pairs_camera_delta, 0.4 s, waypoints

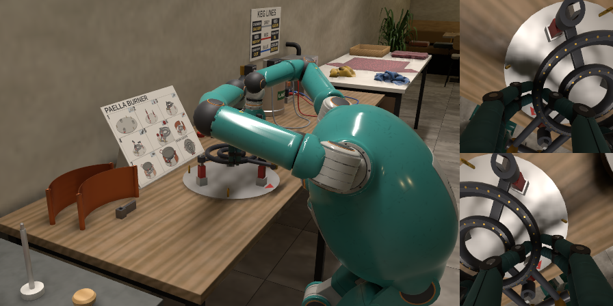R 81 -19 1624, -2 94 35, 88 -16 45, 9, tips 0 -14 145, 12 13 146, -12 12 146. L 13 23 1507, -1 93 36, -9 -36 93, 9, tips 0 15 144, 12 -11 145, -12 -11 145. Base. Camera 650, 1 -94 -34

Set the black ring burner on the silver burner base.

R: position x=+1 y=+8 z=+2 rotation rx=+0.0 ry=+0.0 rz=+0.0 grip=-9 thumb thumb_x=+0 thumb_y=+30 thumb_z=-17 index index_x=+0 index_y=-23 index_z=-12 middle middle_x=+0 middle_y=-23 middle_z=-11 | L: position x=+0 y=+8 z=+2 rotation rx=+0.1 ry=+0.0 rz=+0.0 grip=-9 thumb thumb_x=+0 thumb_y=-28 thumb_z=-16 index index_x=+0 index_y=+22 index_z=-11 middle middle_x=+0 middle_y=+22 middle_z=-11
